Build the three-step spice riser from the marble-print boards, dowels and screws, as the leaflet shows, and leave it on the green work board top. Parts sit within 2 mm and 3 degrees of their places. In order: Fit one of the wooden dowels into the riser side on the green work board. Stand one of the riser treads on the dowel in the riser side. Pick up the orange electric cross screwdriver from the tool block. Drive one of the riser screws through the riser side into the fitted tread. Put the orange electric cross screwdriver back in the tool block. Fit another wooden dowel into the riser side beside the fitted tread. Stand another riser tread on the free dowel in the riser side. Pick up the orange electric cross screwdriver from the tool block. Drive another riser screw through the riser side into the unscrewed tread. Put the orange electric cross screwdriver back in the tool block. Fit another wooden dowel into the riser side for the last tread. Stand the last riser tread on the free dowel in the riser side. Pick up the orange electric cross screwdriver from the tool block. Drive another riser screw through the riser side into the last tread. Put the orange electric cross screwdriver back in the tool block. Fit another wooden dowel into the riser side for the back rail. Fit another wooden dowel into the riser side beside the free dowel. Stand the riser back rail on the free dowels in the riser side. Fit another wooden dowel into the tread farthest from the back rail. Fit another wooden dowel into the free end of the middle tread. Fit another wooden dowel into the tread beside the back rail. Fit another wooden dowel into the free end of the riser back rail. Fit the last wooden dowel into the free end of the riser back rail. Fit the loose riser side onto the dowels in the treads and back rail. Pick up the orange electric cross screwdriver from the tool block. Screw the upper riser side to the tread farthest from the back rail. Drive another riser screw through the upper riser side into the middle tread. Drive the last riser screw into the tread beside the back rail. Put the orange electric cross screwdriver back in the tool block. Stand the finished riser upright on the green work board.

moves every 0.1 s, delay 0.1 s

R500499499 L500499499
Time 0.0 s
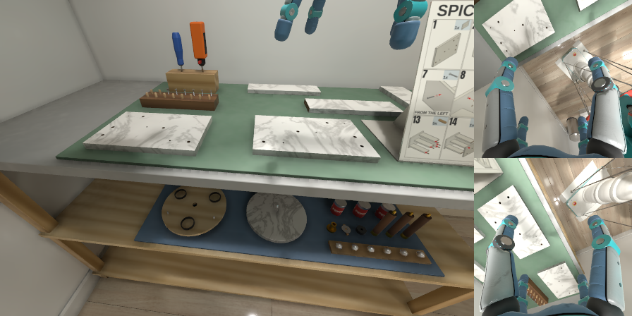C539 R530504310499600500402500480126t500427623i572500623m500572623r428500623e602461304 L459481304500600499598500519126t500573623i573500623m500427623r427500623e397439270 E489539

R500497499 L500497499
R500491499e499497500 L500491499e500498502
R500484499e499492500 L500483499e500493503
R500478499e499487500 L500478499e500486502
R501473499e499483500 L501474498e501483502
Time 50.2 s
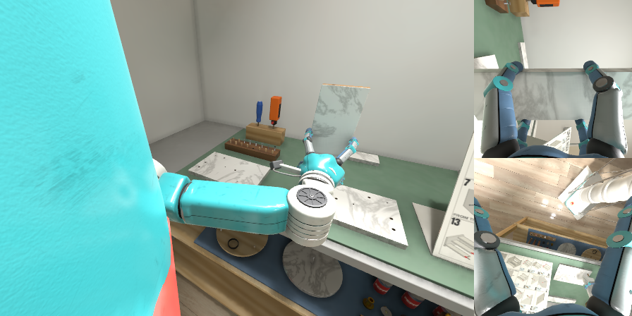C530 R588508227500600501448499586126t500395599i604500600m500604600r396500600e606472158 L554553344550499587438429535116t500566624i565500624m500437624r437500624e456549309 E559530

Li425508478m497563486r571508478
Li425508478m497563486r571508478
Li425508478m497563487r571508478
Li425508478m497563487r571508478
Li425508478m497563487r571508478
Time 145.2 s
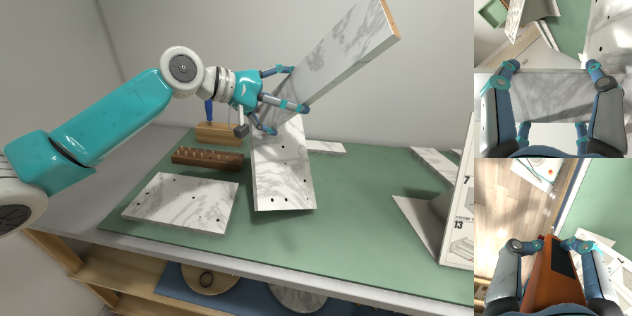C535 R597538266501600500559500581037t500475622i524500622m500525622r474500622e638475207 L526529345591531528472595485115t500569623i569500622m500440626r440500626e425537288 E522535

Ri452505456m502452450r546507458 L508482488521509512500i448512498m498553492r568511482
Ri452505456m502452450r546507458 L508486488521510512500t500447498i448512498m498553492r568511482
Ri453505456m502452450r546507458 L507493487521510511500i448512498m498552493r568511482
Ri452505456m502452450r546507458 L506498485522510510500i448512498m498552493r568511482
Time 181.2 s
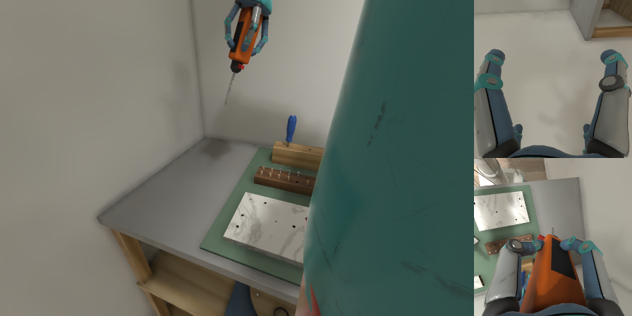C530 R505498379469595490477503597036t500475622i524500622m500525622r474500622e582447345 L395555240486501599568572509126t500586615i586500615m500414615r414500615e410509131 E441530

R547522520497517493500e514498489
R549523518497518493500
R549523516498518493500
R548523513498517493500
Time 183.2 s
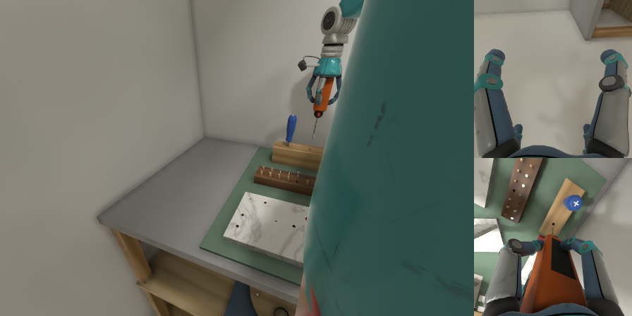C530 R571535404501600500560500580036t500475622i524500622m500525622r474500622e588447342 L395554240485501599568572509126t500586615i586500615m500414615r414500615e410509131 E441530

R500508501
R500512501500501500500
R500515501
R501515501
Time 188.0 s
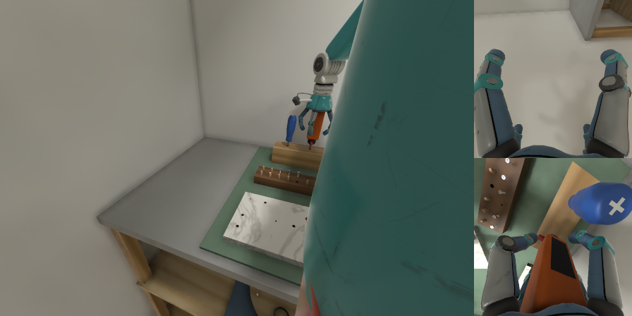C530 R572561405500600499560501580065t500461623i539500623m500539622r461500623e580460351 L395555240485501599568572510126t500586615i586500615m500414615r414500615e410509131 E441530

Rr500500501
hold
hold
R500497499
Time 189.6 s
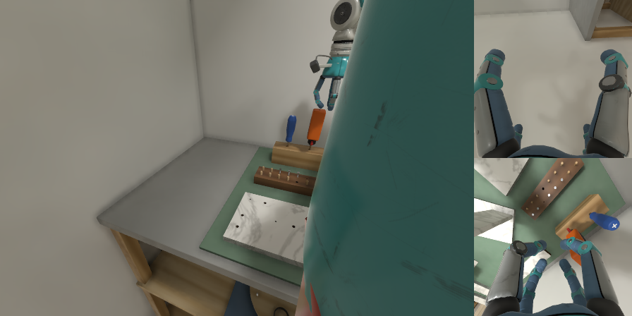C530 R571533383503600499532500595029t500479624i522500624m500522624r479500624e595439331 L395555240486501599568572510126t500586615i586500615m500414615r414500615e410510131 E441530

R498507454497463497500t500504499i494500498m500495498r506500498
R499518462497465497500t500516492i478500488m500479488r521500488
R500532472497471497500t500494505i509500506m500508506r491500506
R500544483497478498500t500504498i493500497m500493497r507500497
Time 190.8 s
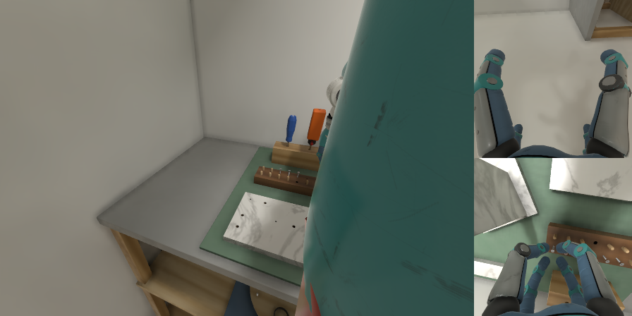C530 R570574358511599498446508584020t500483623i516500623m500516623r484500623e586452345 L395555240485501599568572509126t500586615i586500615m500414615r414500615e410509131 E441530

hold
R500499500
hold
hold
hold
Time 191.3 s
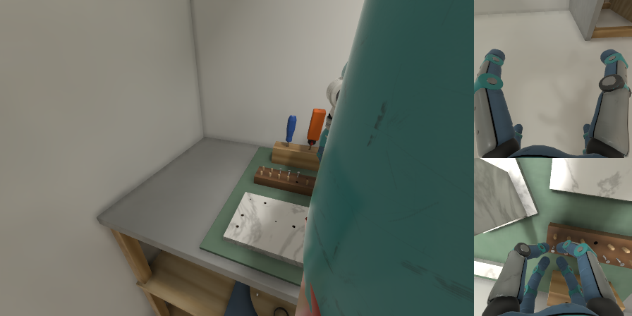C530 R570574359512599497447508584020t500483623i516500623m500516623r484500623e586453345 L395555240485501599568572509126t500586615i586500615m500414615r414500615e410510131 E441530

R501502499
R501507499
R501514498
R501519498
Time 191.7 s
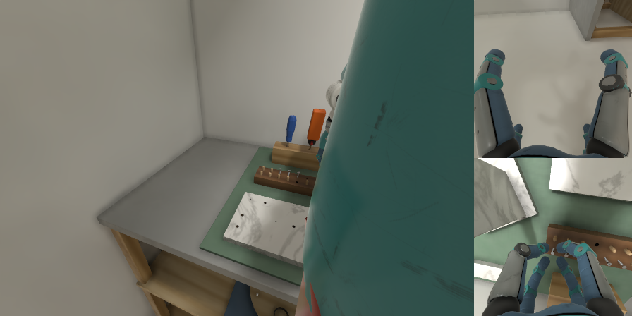C530 R570576358511599497447508584020t500483623i516500623m500516623r484500623e586454346 L395555240485501599568572510126t500586615i586500615m500414615r414500615e410510131 E441530

R501521498
R501520498
R500516499
R501512500501500499500
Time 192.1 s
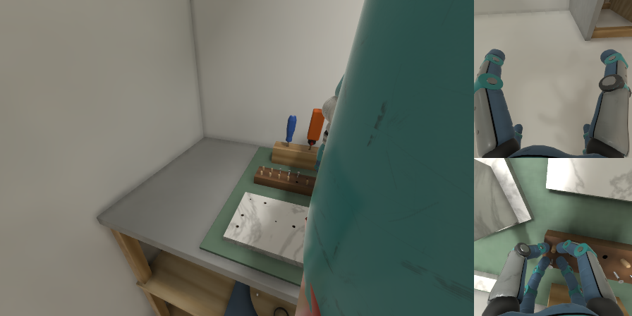C530 R570585357511599497447509584020t500483623i516500623m500516623r484500623e582461350 L395555240486501599568572509126t500586615i586500615m500414615r414500615e410510131 E441530

R500507500
R500502500
R500500500
hold
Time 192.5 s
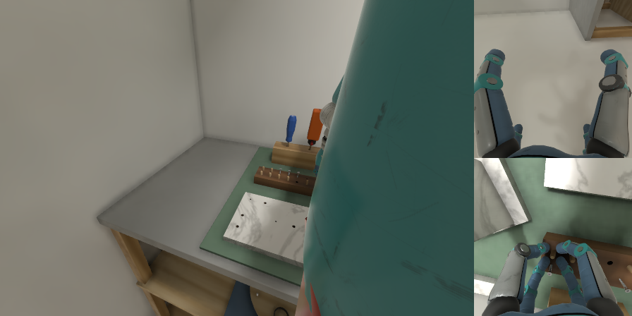C530 R570588357512599498447508584019t500483623i516500623m500516623r484500623e581464351 L395555240485501599568572510126t500586615i586500615m500414615r414500615e410510131 E441530

Ri501500501
Rm500501501
hold
Rm500502501
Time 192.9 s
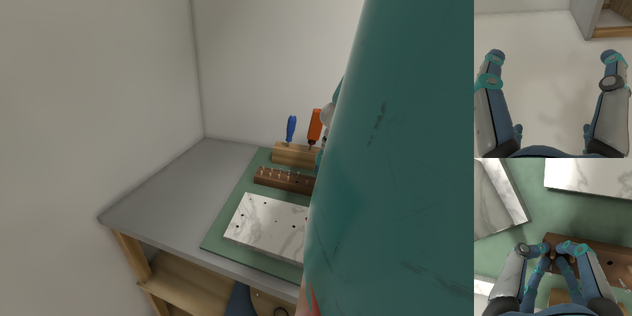C530 R570588357512599498447508584019t500483623i516500623m500516623r484500623e581464351 L395555240485501599568572510126t500586615i586500615m500414615r414500615e410510131 E441530

R500499500t500504500i497500501m500497501r504500500
Rt500505500i496500500m500496500r505500500
Rt500505500i495500500m500495500r505500500
R501499500t500505500i495500500m500494500r506500500
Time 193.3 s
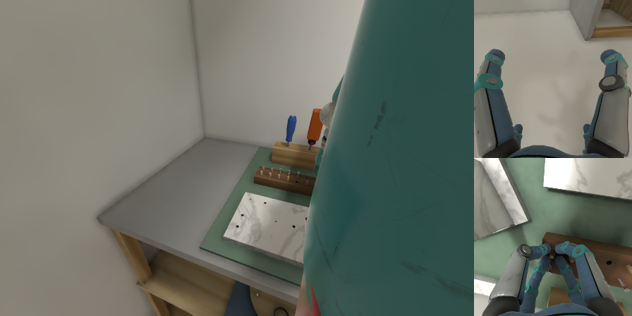C530 R570588357512599498447508584013t500487623i513500623m500513623r487500623e581464351 L395555240485501599568572510126t500586615i586500615m500414615r414500615e410510131 E441530

Rt500505500i495500500m500495500r506500500
R501499500t500505500i495500500m500495500r506500500
Rt500502500i494500500m500498500
Rt500503498i495500497m500495497r506500497
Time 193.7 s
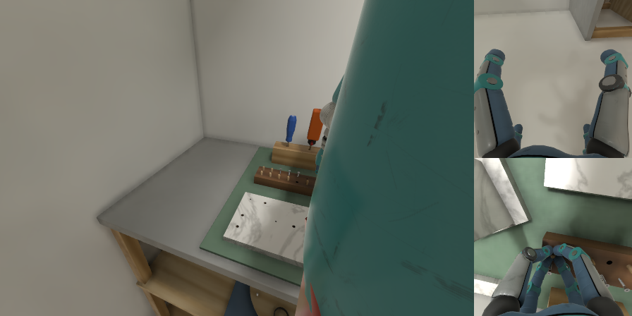C530 R570588357512599498447508584005t500491624i509500624m500509624r491500625e581464351 L395555240485501599568572510126t500586615i586500615m500414615r414500615e410510131 E441530

Rt500507496i491500494m500489494r511500493
Rt500509494i488500492m500486492r514500491
Rm500488493r513500492
R500495500
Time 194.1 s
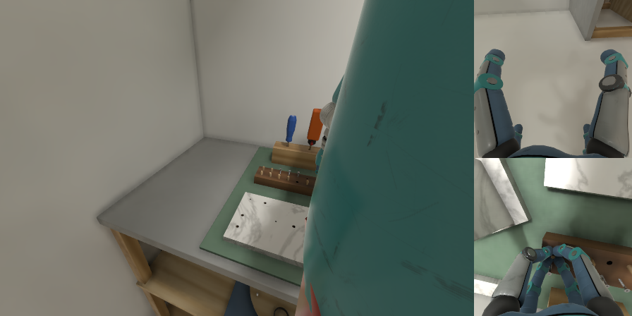C530 R570588357512599498447508584003t500492623i508500623m500508623r492500623e581464351 L395555240485501599568572509126t500586615i586500615m500414615r414500615e410510131 E441530

R500491500r512500493
R500486500
R500482499
R501477499
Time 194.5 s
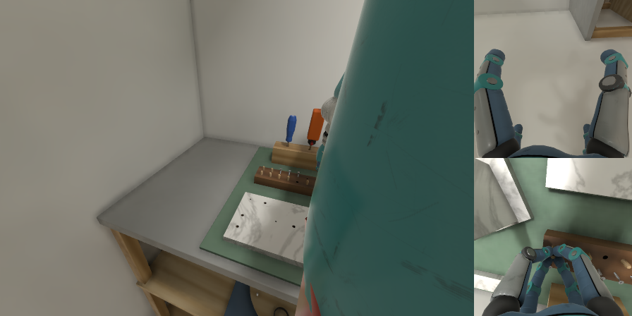C530 R570584357512599498447508584003t500492623i508500623m500508623r492500623e582461350 L395555240485501599568572509126t500586615i586500615m500414615r414500615e410510131 E441530

R501475499
R500483499
hold
hold
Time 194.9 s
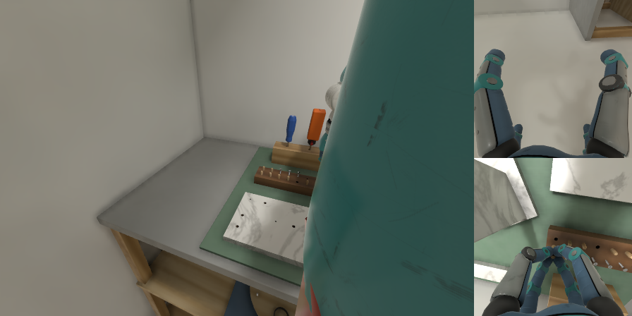C530 R570576357512599498447508584003t500492623i508500623m500508623r492500623e585454346 L395555240485501599568572510126t500586615i586500615m500414615r414500615e410510131 E441530

hold
R501499500
hold
hold
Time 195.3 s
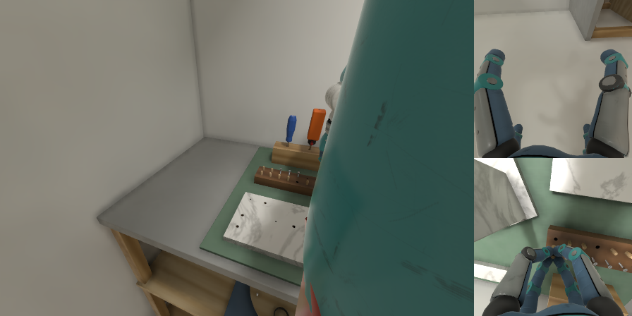C530 R570576357512599498447508584003t500492623i508500623m500508623r492500623e585454346 L395555240485501599568572510126t500586615i586500615m500414615r414500615e410510131 E441530

hold
hold
hold
R501499501
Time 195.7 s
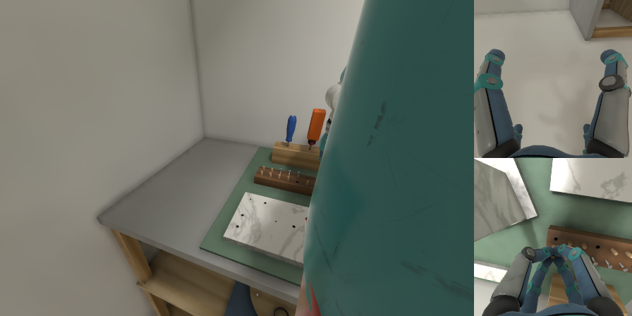C530 R570576357512599498447508584003t500492623i508500623m500508623r492500623e585454346 L395555240485501599568572509126t500586615i586500615m500414615r414500615e410510131 E441530

hold
Rt500507496
hold
hold
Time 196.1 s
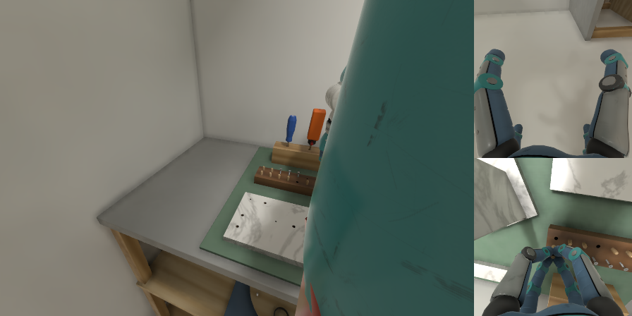C530 R570576358512599498447508584003t500492623i508500623m500508623r492500623e585454346 L395555240485501599568572509126t500586615i586500615m500414615r414500615e410510131 E441530

R494499498t500512493i482500488m500482488r518500487
R487499496t500516490i476500483m500476483r525500482
R476499492t500517489i476500482m500476482
R466499489
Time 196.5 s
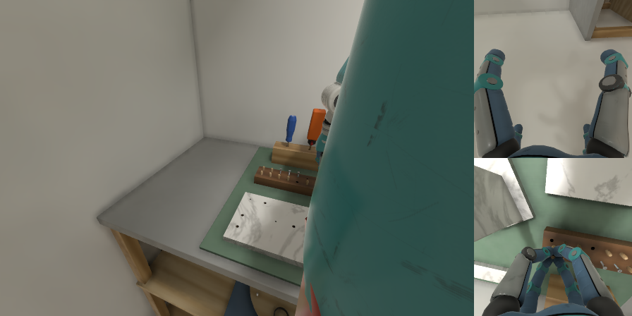C530 R566576356512599498447508584002t500492623i508500623m500508623r493500623e585455347 L395555240485501599568572509126t500586615i586500615m500414615r414500615e410510131 E441530

R457500487
R452500486
R450499485
R451499484e475516514
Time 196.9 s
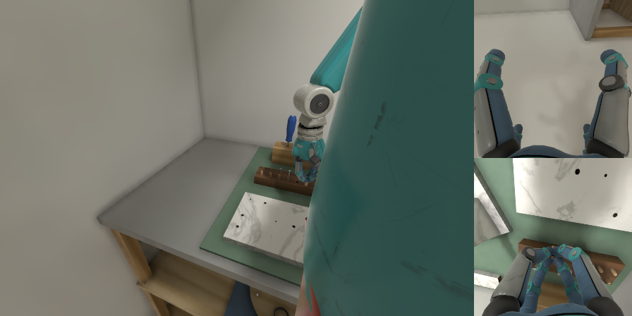C530 R547576351512599498447508584002t500492623i508500622m500508622r493500623e580460351 L395555240485501599568572509126t500586615i586500615m500414615r414500615e410510131 E441530

R451499484
R451499485
R456499486499501501500
R462499488
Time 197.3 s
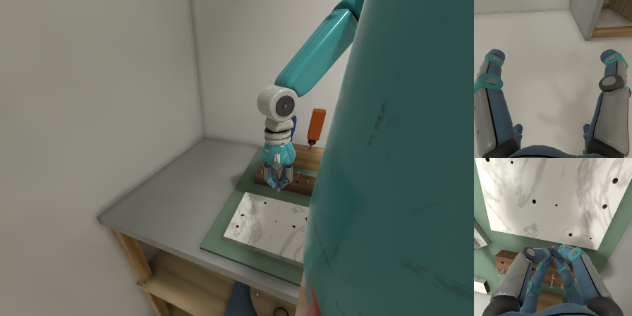C530 R526576344512599498447509584002t500492623i508500622m500508622r493500623e569468356 L395555240485501599568572509126t500586615i586500615m500414615r414500615e410509131 E441530

R473499491500500500500
R483499494
R492499497
hold
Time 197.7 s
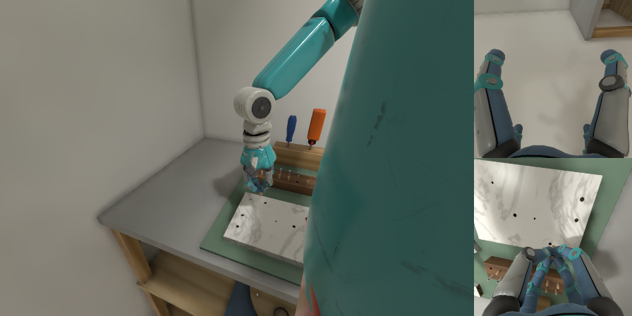C530 R515576341512599497447509584002t500492623i508500622m500508622r493500623e560473359 L395555240485501599569572509126t500586615i586500615m500414615r414500615e410509131 E441530

hold
hold
R501499500 B498501500
B493501501
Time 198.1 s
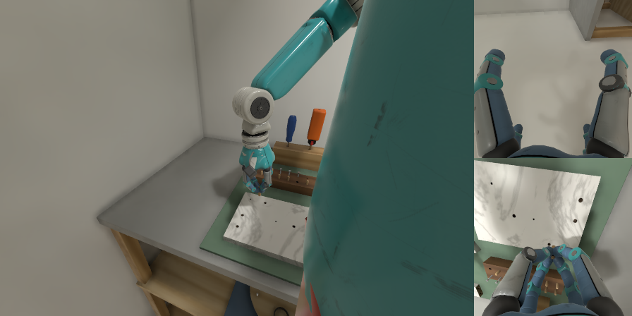C530 R515576341512599497447509584002t500492623i508500622m500508622r493500623e559473359 L395555240485501599568572509126t500586615i586500615m500414615r414500615e410509131 E441530

B486501503
R503498499 B478500507
B470500511
B464499515
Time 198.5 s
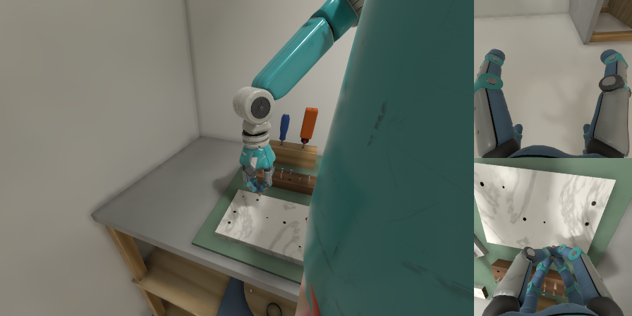C530 R515576341512599497447509584002t500492623i508500622m500508622r493500623e558473360 L396555240486501599569572509126t500586615i586500615m500414615r414500615e409509132 E441530

B457499519
B451498520
B446498522
L503498498 B440498522
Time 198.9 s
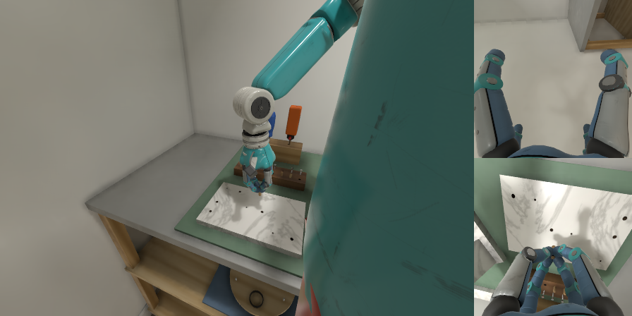C530 R515576341512599497447509584002t500492623i508500622m500508622r493500623e558473360 L396555240486501599569572509126t500586615i586500615m500414615r414500615e407509133 E441530

B435498522
B433498522
B430498523
B429498524
